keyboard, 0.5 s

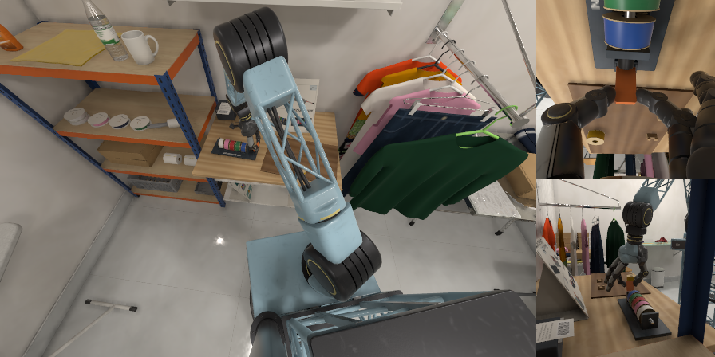R -61 763 718, 24 97 -2, 19 -2 98, 23, tips 0 -24 175, 30 95 176, 0 22 177, -30 95 176. Base. Camera 845, 0 84 54, 100 0 0

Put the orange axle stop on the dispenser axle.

> f8 l1 x15
